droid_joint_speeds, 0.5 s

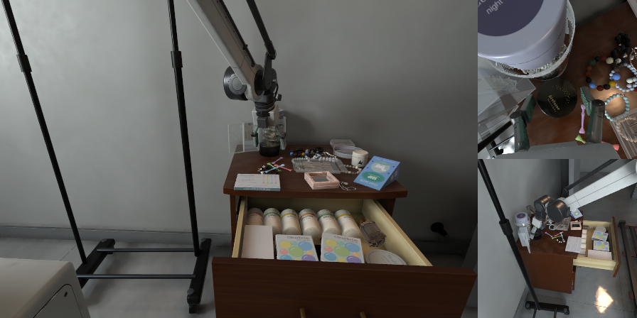R joints 24 66 128 2 68 -6, 879 -369 170, 35 -12 -93, -32 -95 0, 91. Torso joints 94. Base. Camera 0 -345 441, 93 10 -35, 9 -100 -3

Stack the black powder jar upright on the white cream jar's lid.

[0.00, 0.02, 0.01, 0.00, 0.00, 0.00, 0.28, 0.000, 0.000, 0.000, 0.000]
